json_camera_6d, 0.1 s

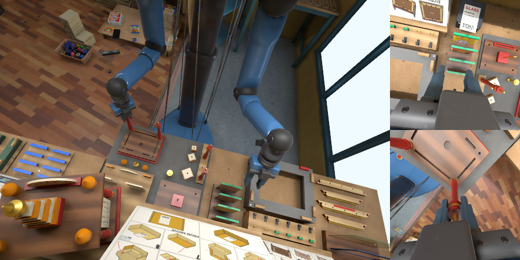R -330 -62 950, -14 45 88, -79 48 -37, 23. L 221 204 753, -20 77 61, -97 -25 -1, 39. Base. Camera 1822, 13 -45 -89
{"right": {"position": [-0.330, -0.062, 0.950], "rotation": [0.593, 0.751, -0.290, -0.793, 0.484, -0.369], "gripper": 0.023}, "left": {"position": [0.221, 0.204, 0.753], "rotation": [-0.141, 0.592, -0.794, -0.969, -0.248, -0.012], "gripper": 0.039}, "base": [0.000, 0.000, 0.000]}

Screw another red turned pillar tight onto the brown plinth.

{"right": {"position": [-0.330, -0.062, 0.950], "rotation": [0.215, 0.885, -0.412, -0.967, 0.134, -0.217], "gripper": 0.000}, "left": {"position": [0.221, 0.203, 0.753], "rotation": [-0.142, 0.591, -0.794, -0.969, -0.248, -0.012], "gripper": 0.039}, "base": [0.000, 0.000, 0.000]}
